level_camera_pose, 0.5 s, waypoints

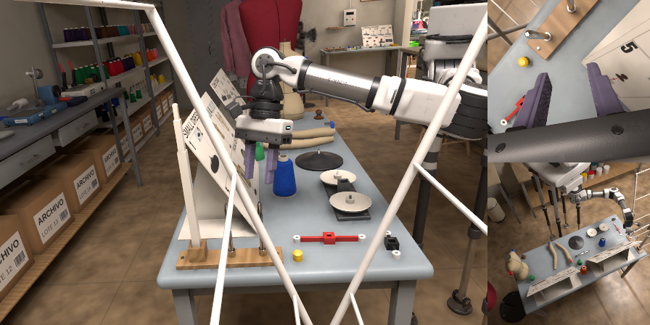R 8 304 659, -17 96 -21, -81 -1 59, 40. Base. Camera 467, -3 38 92, 100 8 0
R502576415483596479419499559040 B500500500

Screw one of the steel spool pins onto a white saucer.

R489572398500600499425500566040
